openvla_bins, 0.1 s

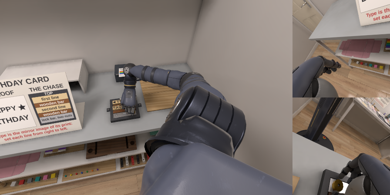R -73 74 764, 0 67 74, -7 74 -67, 16, tips 15 25 124, 15 69 126, 7 43 73, -10 39 65, -22 40 58. L -600 369 416, 0 67 75, 87 37 -33, 96, tips 15 12 123, 21 -106 124, 4 -106 125, -13 -107 122, -28 -104 102. Base. Head -60 48. Camera 655, 0 -67 -75

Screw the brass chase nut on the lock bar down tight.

128 128 128 128 128 128 43 128 128 128 128 128 128 128 128 128 128 129 129 128 128 128 128 128 128 128 128 128 255 128 128 128 128 128 128 128 128 128 128 128 128 128 128 128 128 128 128 128 128
